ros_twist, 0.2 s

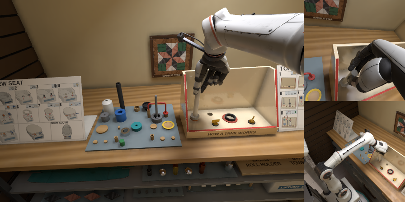R 570 20 199, 5 23 -97, 79 -60 -10, 13, tips 21 51 176, 33 83 177, 9 88 177, -14 57 91, -30 56 82. Base. Camera -14 215 531, 84 1 -54, -2 -100 -5

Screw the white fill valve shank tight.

twist: {linear: {x: -0.002, y: 0.001, z: -0.001}, angular: {x: -0.02, y: 0.02, z: -1.14}}
gripper: {position: 0.000}
thumb: {thumb_x: 0.002, thumb_y: 0.016, thumb_z: -0.002}
index: {index_x: -0.001, index_y: -0.007, index_z: 0.000}
middle: {middle_x: 0.000, middle_y: -0.008, middle_z: -0.001}
ring: {ring_x: 0.000, ring_y: 0.000, ring_z: -0.009}
little: {little_x: 0.001, little_y: 0.003, little_z: -0.013}
cmd_vel: {linear: {x: 0.000, y: 0.000}, angular: {z: 0.00}}
